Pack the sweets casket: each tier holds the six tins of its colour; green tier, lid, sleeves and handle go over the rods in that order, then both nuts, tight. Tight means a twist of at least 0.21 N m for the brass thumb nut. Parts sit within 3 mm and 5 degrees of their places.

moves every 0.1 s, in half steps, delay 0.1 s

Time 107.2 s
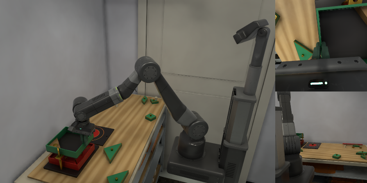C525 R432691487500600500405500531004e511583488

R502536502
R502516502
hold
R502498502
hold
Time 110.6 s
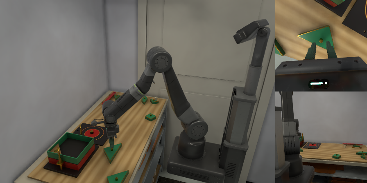C525 R465700503500600500477500597030e526572496

hold
R504518501500510500500
R504536501500518500500
R502540502500516500500
R500534502
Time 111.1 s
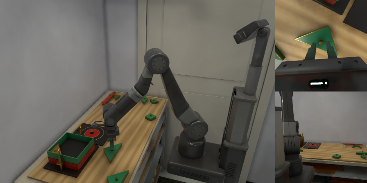C525 R465707503500600500486500599030e521575495

R502518502500502500500
hold
R504498499
R502500500500500500470
hold
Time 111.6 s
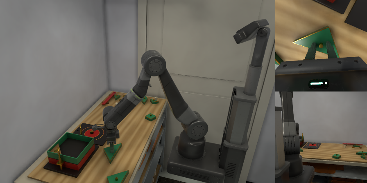C525 R465709503500600500487500599030e519576495

R502498502
hold
hold
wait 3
R500464498
R495430497
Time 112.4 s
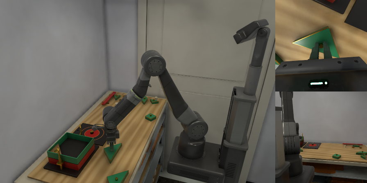C525 R465709503501600500487500599012e521575495

R489402496
R481392495
R462396489
R443412480500498500500
R417446472
